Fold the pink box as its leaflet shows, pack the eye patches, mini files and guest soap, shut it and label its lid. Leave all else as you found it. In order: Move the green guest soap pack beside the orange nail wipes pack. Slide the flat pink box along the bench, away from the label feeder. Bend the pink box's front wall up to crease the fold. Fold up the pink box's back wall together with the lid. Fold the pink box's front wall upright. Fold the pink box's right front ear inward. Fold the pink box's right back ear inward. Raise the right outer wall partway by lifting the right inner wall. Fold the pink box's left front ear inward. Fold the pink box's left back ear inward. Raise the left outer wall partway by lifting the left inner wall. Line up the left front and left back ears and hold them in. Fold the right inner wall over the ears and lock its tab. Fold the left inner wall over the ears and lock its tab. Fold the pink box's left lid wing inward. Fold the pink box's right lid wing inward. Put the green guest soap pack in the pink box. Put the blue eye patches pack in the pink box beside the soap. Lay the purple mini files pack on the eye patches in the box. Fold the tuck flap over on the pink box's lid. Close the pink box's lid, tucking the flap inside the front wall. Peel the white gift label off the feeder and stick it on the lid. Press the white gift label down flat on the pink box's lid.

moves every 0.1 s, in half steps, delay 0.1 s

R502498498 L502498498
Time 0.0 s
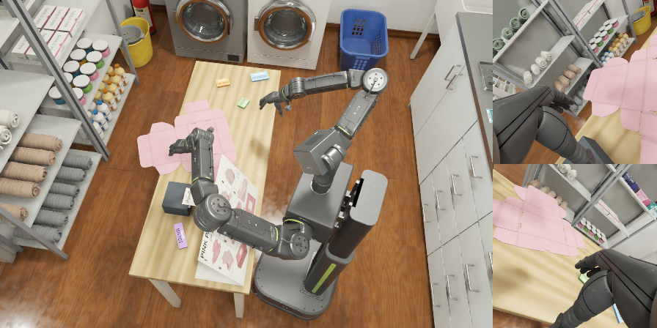C559 R529820507500600500409500542080t513490603i518589604m503590605r489590602l476588586e623758490 L440808442500600500591500459081t513510603i518411604m503410605r489410602l476412586e473759357

R502492498 L502492498
R502478498e498482502 L502478498e500482502
R502460498e498462502 L501460496e500464500
R502444498e498446502 L501446496e500448500
R501440496e498442502 L501440496e500444500
R501444496e496442503 L501446496e498446502
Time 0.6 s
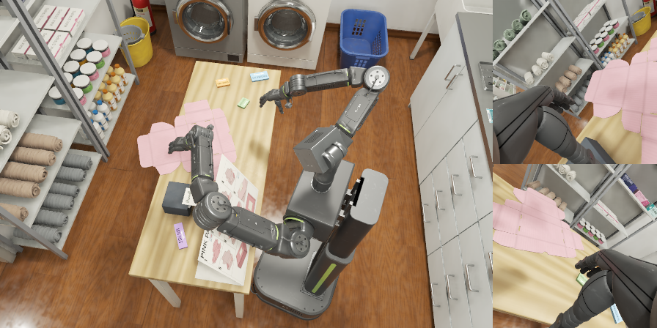C559 R529815507500600500409500542080t513490603i518589604m503590605r489590602l476588586e623754490 L440803442500600500591500459081t513510603i518411604m503410605r489410602l476412586e473755357

R502460498e496456503 L500460498e498458502
R502478498
hold
L502496498
hold
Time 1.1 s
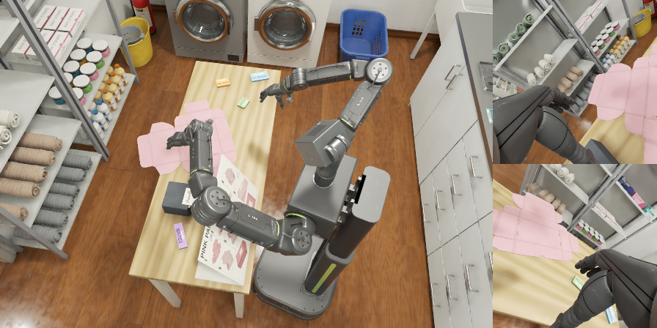C559 R529808507500600500409500542080t513490603i518589604m503590605r489590602l476588586e623746490 L440796442500600500591499459081t513510603i518411604m503410605r489410602l476412586e473747357

hold
B500499501
B499495503
B498489506
B497483509
B497477513
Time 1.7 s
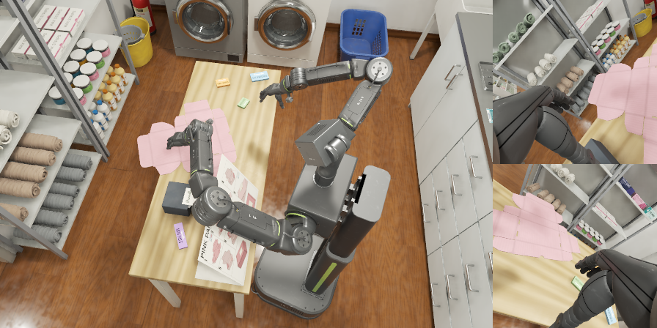C559 R529807508500600500409500541080t513490603i518589604m503590605r489590602l476588586e623746492 L440796442501600500592499460081t513510603i518411604m503410605r489410602l476412586e475747358

B496471516
B496466519
B495462522
B494457525
B494452528
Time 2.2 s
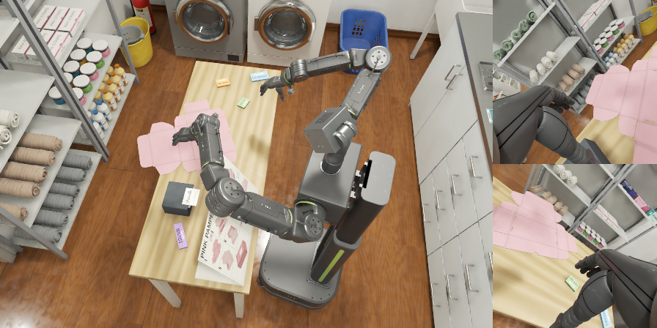C559 R530808519500600500406500535080t513490603i518589604m503590605r489590602l476588586e625746508 L445796448500600500594500466081t513510603i518411604m503410605r489410602l476412586e485747365

B494447530
B493444532
B492441533
B492438535
B492435537
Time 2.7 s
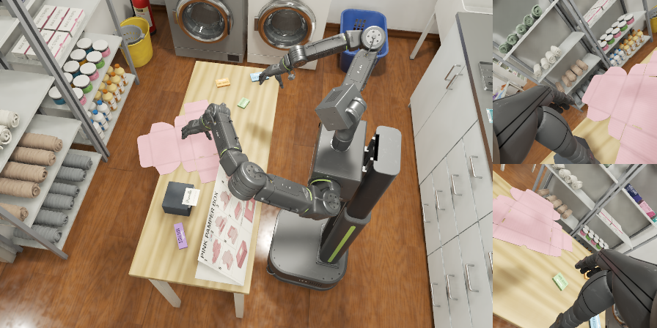C559 R530808537500600500403500524080t513490603i518589604m503590605r489590602l476588586e625746537 L454796458500600500597499476081t513510603i518411604m503410605r489410602l476412586e502747380

B492434538
B492432538
B492431539
B492431540
B492431539
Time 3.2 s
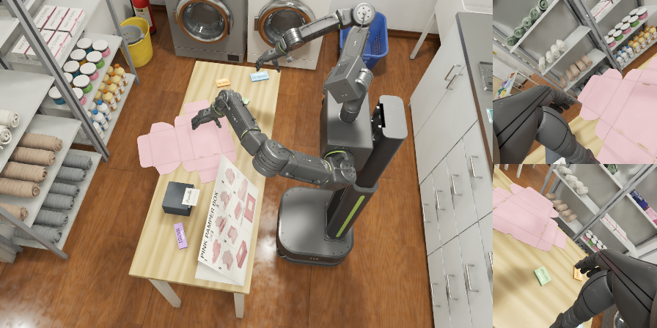C559 R526808560500600500401500511080t513490603i518589604m503590605r489590602l476588586e621746574 L462796471500600500600500490081t513510603i518411604m503410605r489410602l476412586e521747401

B492431539
B492432538
B492435538
B492437536
B493439535
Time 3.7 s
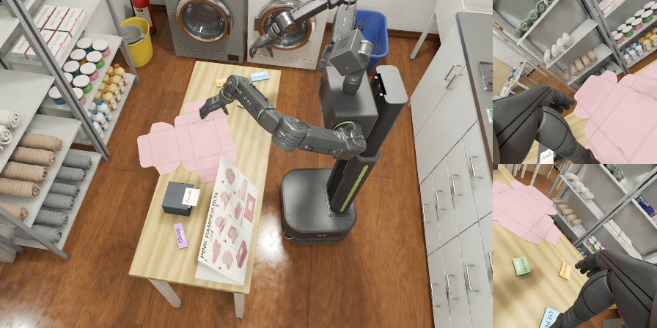C559 R520808584500600500400500497080t513490603i518589604m503590605r489590602l476588586e611746610 L469796486500600500600500504081t513510603i518411604m503410605r489410602l476412586e537747424

B493442533
B493446531
B493449528
B494453526
B495458524
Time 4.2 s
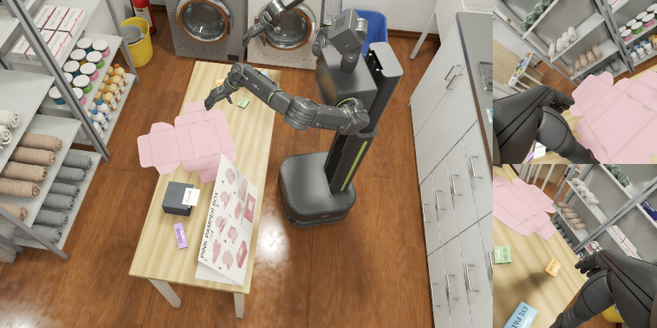C559 R512808602500600500401500485080t513490603i518589604m503590605r489590602l476588586e600746638 L473796499501600500599499516081t513510603i518411604m503410605r489410602l476412586e548747445

B495464521
B496469518
B496474515
B497480511
B498486508
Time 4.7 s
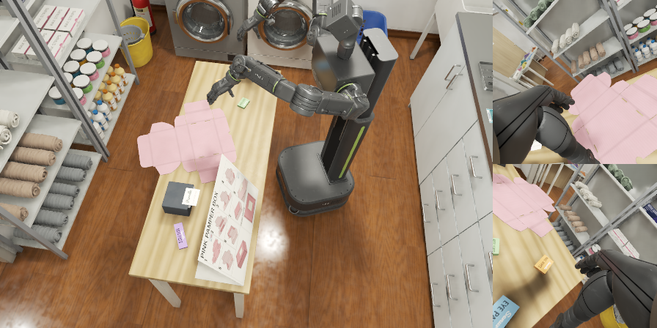C559 R505808612500600500403500477080t513490603i518589604m503590605r489590602l476588586e591746656 L474796506501600500597499523081t513510603i518411604m503410605r489410602l476412586e553747459

B499492505
hold
hold
hold
hold
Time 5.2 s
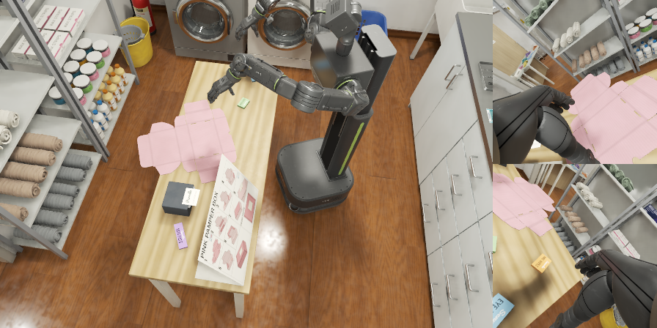C559 R504808614500600500403500476080t513490603i518589604m503590605r489590602l476588586e589746659 L475796508501600500597499525081t513510603i518411604m503410605r489410602l476412586e554747462

hold
hold
R502504500498500500500
R498512500494500501500e493528517
R494528499486498500500e488558535
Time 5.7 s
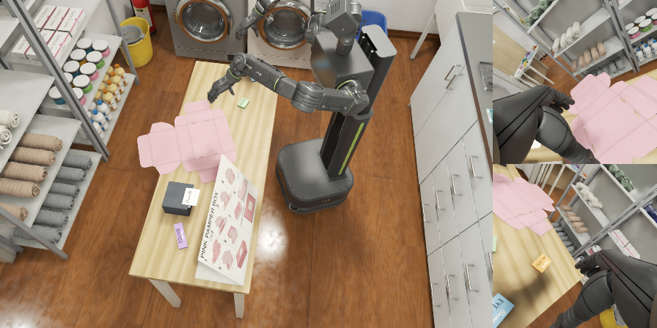C559 R504808614500600500403500476080t513490603i518589604m503590605r489590602l476588586e589746659 L475796508501600500597500525081t513510603i518411604m503410605r489410602l476412586e554747462

R489548494480494499500e476592549
R482570479475490498500e458620554
R478588451473482496500e435642549
R471600416473472494500e409654538
R471602377477462496500e381658518
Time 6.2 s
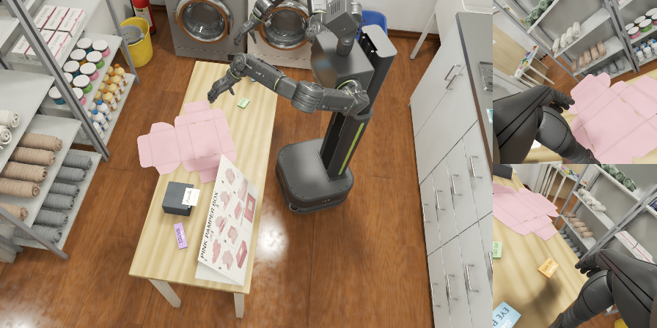C559 R501818612501599486404497472080t513490603i518589604m503590605r489590602l476588586e584763668 L475796508500600500597500525081t513510603i518411604m503410605r489410602l476412586e554747462

R477598342486450498500
R485588318496442503500e337622461 Le498500502
R498576308505436507500e331594435
R507562312514434512500e334556419
R516550331521436517500e349524408
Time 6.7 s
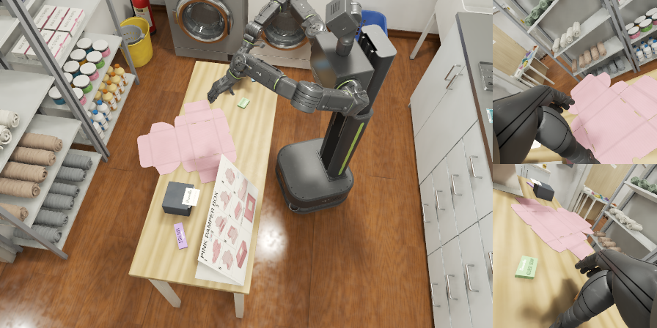C559 R497837583509597479418495443080t513490603i518589604m503590605r489590602l476588586e556791666 L475796508501600500597500525081t513510603i518411604m503410605r489410602l476412586e554747462

R519538361526442520500e371498408
R518528393526452520500e399488418
R516520426521464519500e426480431
R511512456515476514500
R508506476
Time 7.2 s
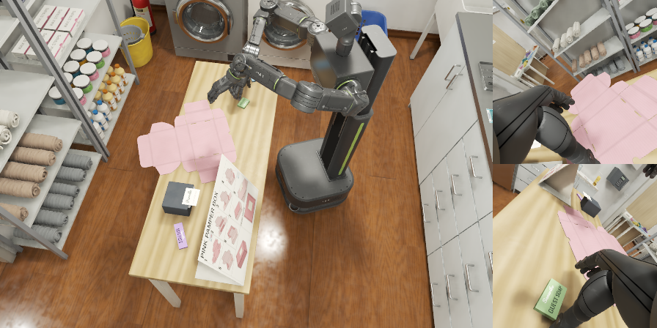C559 R499845556503600497446499416080t513490603i518589604m503590605r489590602l476588586e532793649 L475796508501600500597500525081t513510603i518411604m503410605r489410602l476412586e554746462

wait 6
R504498499
hold
hold
hold
R504532499t500503501i500497501m500497500r500497500l500498501
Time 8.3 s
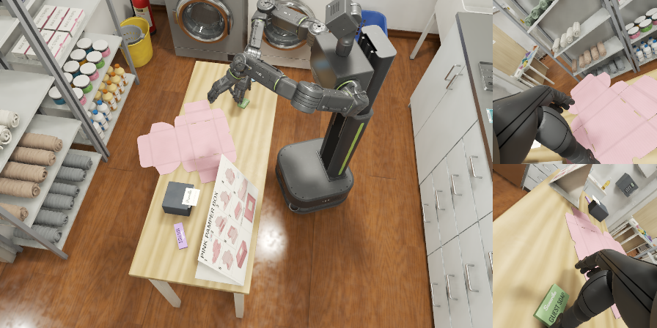C559 R500846554500600500450500413080t513490603i518589604m503590605r489590602l476588586e529792646 L475796508501600500597499525081t513510603i518411604m503410605r489410602l476412586e554747462

R504562501t500505501i500495501m500495500r500495500l500497502
R504574501m500495500r500495500
R504564501t500507502i500496501l500498501
R504550501t500517502i500491501m500495500
R504538499t500499500i500500499m500499500
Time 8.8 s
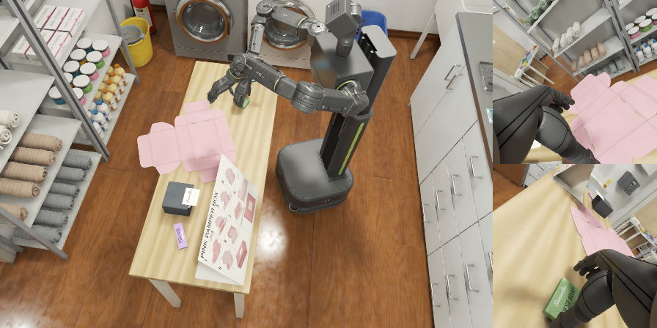C559 R500856554500600500450500413076t513495605i518584606m503584605r490584602l476585588e529796645 L475796508501600500597499525081t513510603i518411604m503410605r489410602l476412586e554747462

R504524499t500495499i500503499
Rt500491498
Rt500497499m500501500
hold
hold
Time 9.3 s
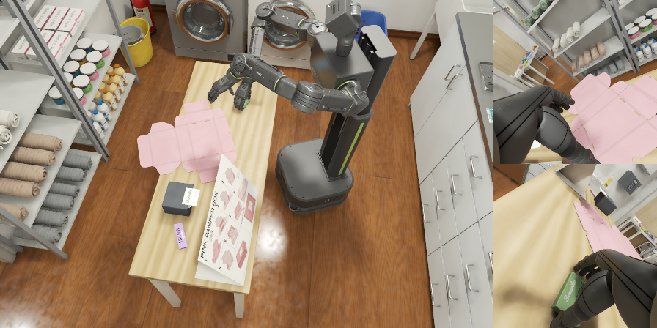C559 R500861554500600500450500413075t513495605i518584605m503583605r490584602l476584588e529798645 L475796508501600500597500525081t513510603i518411604m503410605r489410602l476412586e554747462

hold
hold
L504498497
L506498497
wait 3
R502500500
hold
hold
Rt500505500i500494500m500495500r500495500
hold
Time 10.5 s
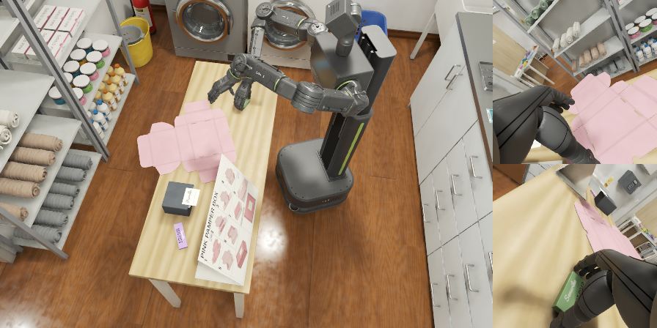C559 R500861554500600500450500413076t513495605i518584605m503584605r490584602l476584588e529798645 L475796508501600500597500525081t513510603i518411604m503410605r489410602l476412586e554747462

Ri500495500m500495500r500495500
Rt500504500i500495500m500495500r500495500
Rt500504500i500495500m500495500r500495500
Rt500504500i500495500m500495500r500495500l500502499
Rt500504500i500495500m500495500r500495500l500503498
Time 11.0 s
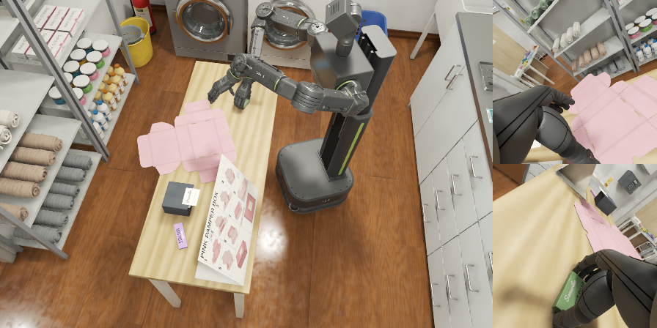C559 R500861554500600500450500413060t513502605i518574605m503575605r490576602l476584588e529798645 L475796508501600500597499525081t513510603i518411604m503410605r489410602l476412586e554747462

Rt500499500i500499500m500495500r500495500
Rt500502500i500499500m500500499r500495500l500502499
Rt500509500i500497500r500499500
Rt500516500i500494500m500499500
Rt500516500i500493500m500497500r500499500
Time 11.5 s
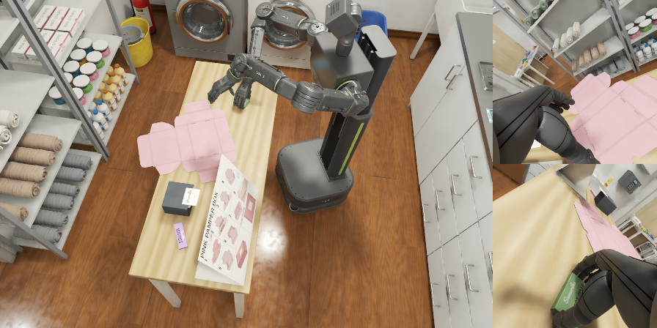C559 R500861554500600500450500413057t513502604i518572605m503573605r489571602l476588586e529798645 L475796508501600500597499525081t513510603i518411604m503410605r489410602l476412586e554747462

Ri500492500m500495500
Ri500491500
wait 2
R498454502 L487514474499500506500t500495501i500505501m500506500r500506500l500504502
R490416512500498500500e506454511 L473530448498502512500t500489501i500511501m500511500r500511500l500508504
R464412539500494500500e521452529 L461544427497502519500t500489501i500513501m500512500r500512500l500508504
R439438569502488500500e530460535 L458550418495502521500t500488500i500511500m500512500r500512500l500506503
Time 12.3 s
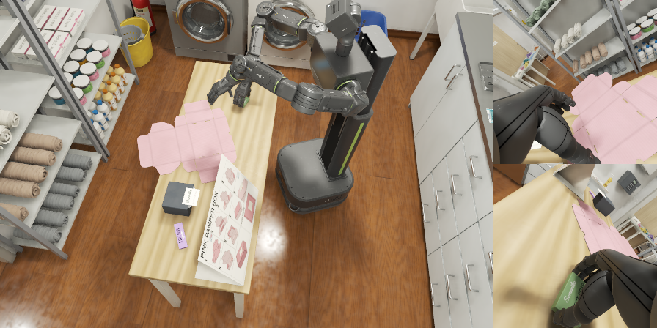C559 R500856555500600500450500413055t513504605i518572605m503572605r489572602l476588586e529796646 L473798505498600499597502525075t513505604i518417606m503416605r490416602l476416588e555748460

R416470593500484500500 L456552418495502521500t500489500i500511500m500512500r500512500l501508502
R406486605500480500500 L454552419493502521500t500488500i500510500m500512500r500512500l501511502
R401494610500480500500 L452552419493502521500t500488500i500511500m500511500r500511500l500511501
R401496610500480500500 L454552419495502521500t500494500i500503500m500501500r500505500l500508500
R403498610500480502500 L454552419495502521500t502478495i500511498m500506499r500504500l500506500
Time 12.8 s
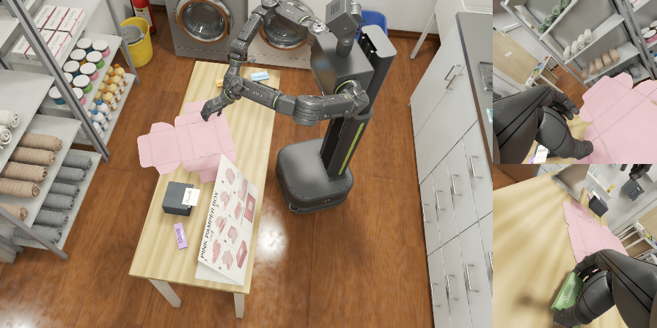C559 R484849572501600500460501408055t513504605i518572605m503572605r489572602l476588586e535791652 L463808489484599496596516523039t513487605i518435606m503435605r490435602l477431592e555755453

R405498607500480502500 L455552416495502521500t500499500i500502500m500503500l500502500e496544476
R403496608500480502500 L455552416495502521500t500491498i500508499m500505499l500502500
R403498608500480502500t499514500 L455552416495502521500t499508501i500497500m500500501
R410508603500480502500e454516453 L454552419495502521500m500499500
R420524591500482502500e450516444 L453552417495502521500
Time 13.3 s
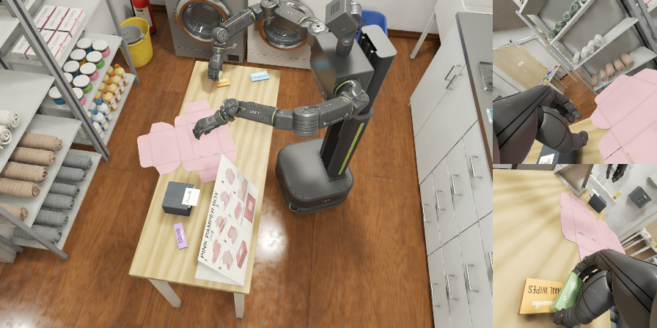C559 R464849593501600500472500404055t513504605i518572605m503572605r489572602l476588586e533793650 L453818473471595494593530521021t513476603i518443605m503440605r490439602l477437592e554764447

R446544562 L453552417496502523500
R471560535 L453552417496502523500
R492560514 L456552418496502523500
R501550504 L458548422495502521500
R504530499 L470536442
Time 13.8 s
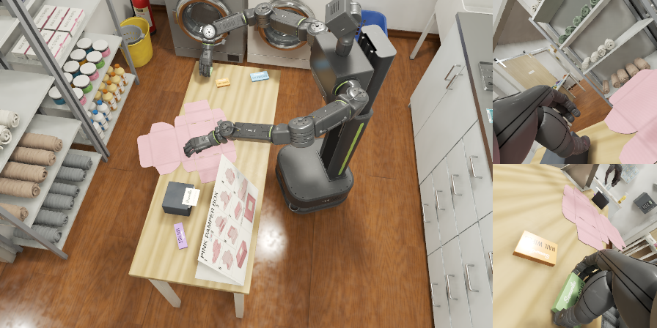C559 R453857606500600500480500402055t512504605i518572605m503572605r489572602l476588586e527798642 L442828457457590492588544518030t513482604i518439605m503439605r490439602l477437592e552777445

L484520466497500509500
hold
hold
hold
R502498498
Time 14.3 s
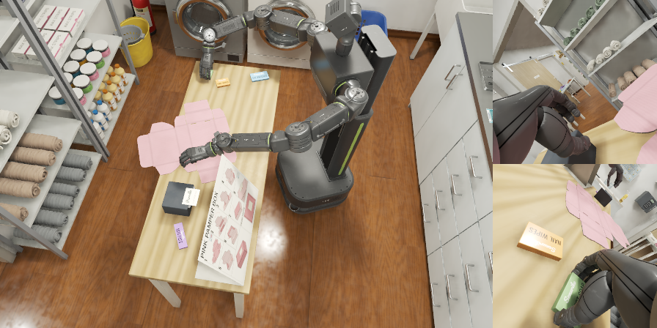C559 R453861606500600500480500402055t512504605i518572605m503572605r489572602l476588586e526799642 L438833450452587490585549517030t513482604i518439605m503439605r490439602l477437592e551784445

R502498498
Rt500511500i500494500m500497500r501499500
Rt500504500i500498500m500499500r500499500
Rt500499500i500501500m500501500r500501500
Rt500499500i500501500m500501500
Rt500498500i500502500m500502500r500502500
Rt500498500i500503500m500503500r500503500
Rt500495500i500507500m500507500r500508500
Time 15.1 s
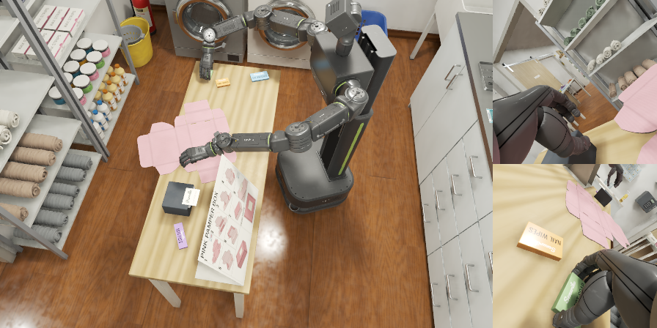C559 R453861606500600500480500402059t512501605i518573605m503574605r489573602l476588586e526799642 L438833450452587490585549517030t513482604i518439605m503439605r490439602l477437592e551784446

Rt500495500i500508500m500508500r500509500
Rt500497500
hold
hold
hold
R501452496
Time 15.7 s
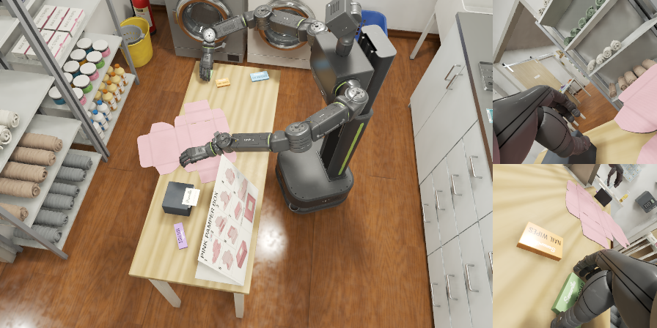C559 R453861606500600500480500402074t512496605i518582605m503582605r489583602l476588586e526799642 L438833450452587490585549517030t513482604i518439605m503439605r490439602l477437592e551784446

R498412490498504500500
R486400466493514505500l500499501
R473422438488526510500l500498501
R461454415484536513500l500497502e490488490
R455476404482542515500l500497501e489494486
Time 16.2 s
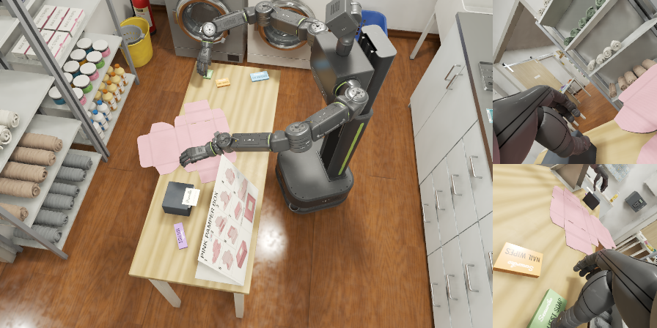C559 R450848600497600497472496404074t512496605i518582605m503582605r489583602l476585587e527795643 L438833450451587490585550517030t513482604i518439605m503439605r490439602l477437592e551784445

R455490400480544516500e480500477
R454494398481544517500
R454498398481544517500l501499501
R454498398481544517500
R454498398481544517500l500499501
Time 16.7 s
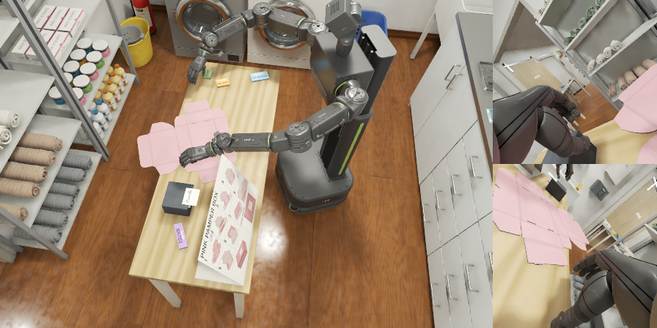C559 R440846580484598487446481418074t512496605i518582605m503582605r489583602l477583588e524794640 L438833450452587490585549517030t513482604i518439605m503439605r490439602l477437592e551784445

R454498398481544517500l500501500
R457498402481542519500
R462496405483538517500
R463496403483536517500
R461496399481538517500
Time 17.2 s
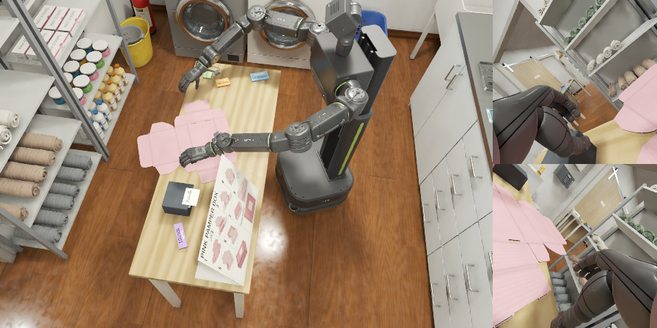C559 R430846561470594483428466440074t512496605i518582605m503582605r489583602l477582589e517791629 L438833449452587490585549517030t513482604i518439605m503439605r490439602l477437592e551784445

R455498400481542517500
R451498401479546520500
R460500422483540517500
R478500451
L504498501
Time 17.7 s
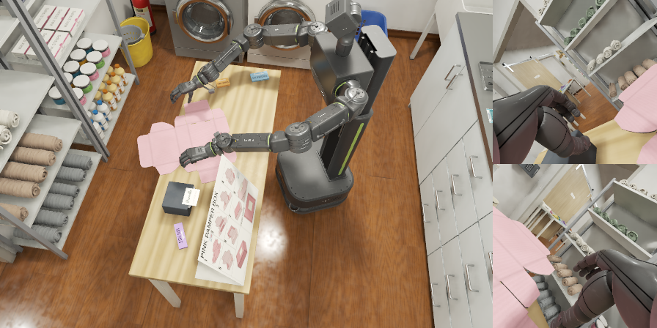C559 R421845542456588481420452465074t512496605i518582605m503582605r489583602l477582589e513804613 L438833449452587490585549517030t513482604i518439605m503439605r490439602l477437592e551784445

hold
hold
hold
R502500500
hold
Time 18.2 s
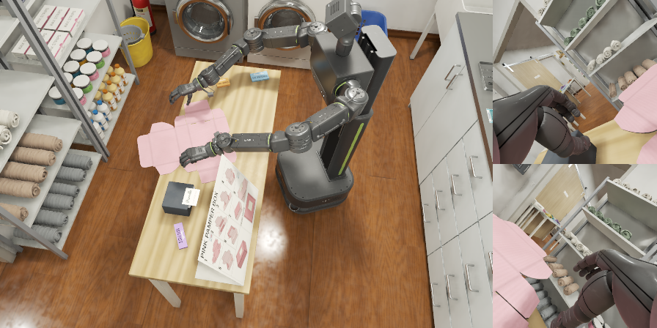C559 R420845541453587482419450469074t512496605i518582605m503582605r489583602l477582589e513808609 L438833450451587490585549517030t513482604i518439605m503439605r490439602l477437592e551784445

hold
hold
L505498503
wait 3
Rt507502500i500498500m500494500r500495500l500495502
Rt508510501i500494501r499494501l498497502
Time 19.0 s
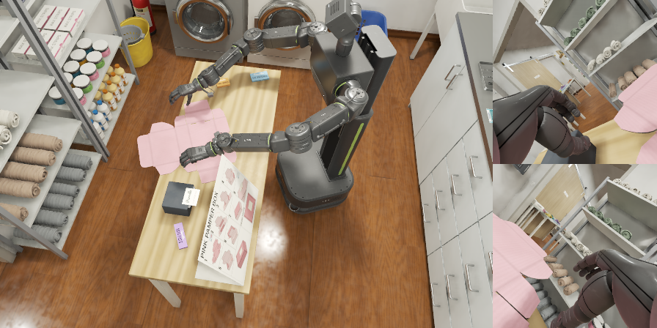C559 R420845541453587482419450469074t512496605i518582605m503582605r489583602l477582589e513808609 L438833450451587490585549517030t513482604i518439605m503439605r490439602l477437592e551784445

Rt507512502i502494501m499497501r498494501l499495502
Rt505513501i502494501m499494500r498494500l499494502
Rt505513500i501494501m500494500r498494500l499494502
Rt505513499i500494500m501494499r499494500l499494502
Rt504513499i500494500m501494499r499494500l499494501
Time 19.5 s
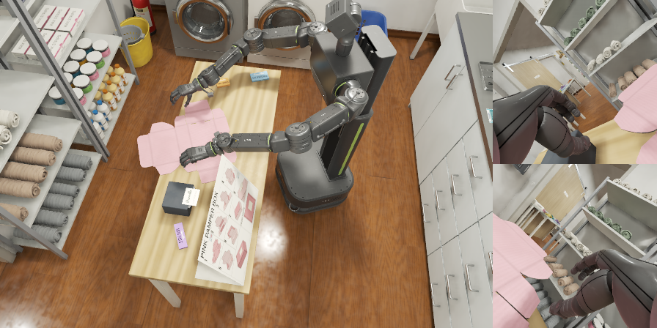C559 R420845541453587482419450469049t522512606i520574607m503573605r487574603l476573592e513808609 L438833450452587490585549517030t513482604i518439605m503439605r490439602l477437592e551784445

Rt503512498i500495500m501494499r500494500l499494501
Rt503512498m500494499r501494499l500494501
Rt502512497i499497500m500494499r501494499l500494501
Rt502512497i499496501m500494499r501494499l500494500
Rt501512496i500496500m500494498r501494499l500494500
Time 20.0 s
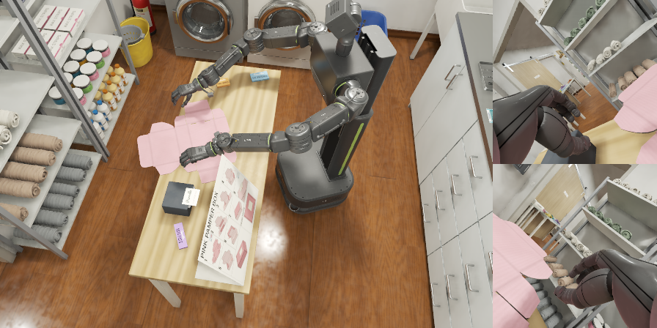C559 R420845541453587482419450469022t528531604i519567607m504564604r487564602l475563594e513808609 L438833450451587490585549517030t513482604i518439605m503439605r490439602l477437592e551784445

Rt501512495i500495500m500494498r501494499l500494500
Rt500509496i500494499m500494498r501494499l501495500
Rm500495498r500494498l502495500
Ri500496500m500495498r500494498l502495499
R502498502i500497500m500495497r501495498l502495499
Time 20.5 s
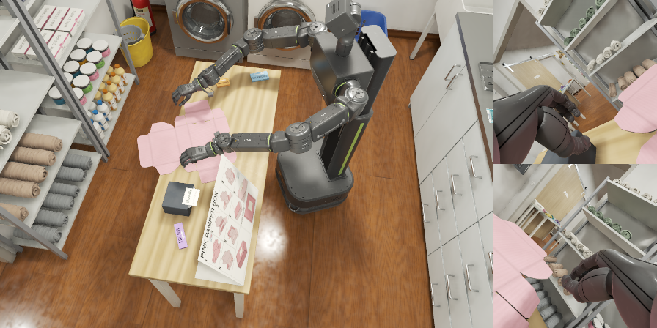C559 R420845541453587482419450469000t529546598i519559607m504555601r488555600l475554594e513808609 L438833450452587490585549517030t513482604i518439605m503439605r490439602l477437592e551784445

R503498504i499497500m500495498r501495498l502495499
Ri499496499m500495497r501495498l502495499
Ri499496499m500495497r501495498l502495499
Ri500496500m500495497r501495497l502495499
Ri500497500m500495497r500495497l502495498
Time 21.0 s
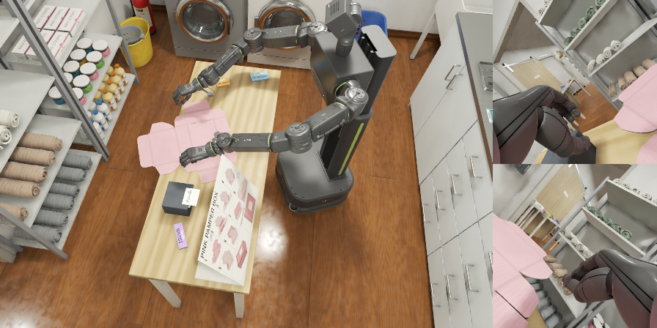C559 R420845541453586482419450469000t529547598i518553606m504547597r490546597l479546593e513808609 L438833450452587490585549517030t513482604i518439605m503439605r490439602l477437592e551784445

Ri500496500m500496497r500495497l502495498
Ri500496499m500496497r501495497l502495498
R504516501m501496497r501496497l502496498 L502524502
R502550502m501496497r501496497l502496498 L502568502
R502580500m500496497r500496497l502496498 L502610500e486582523
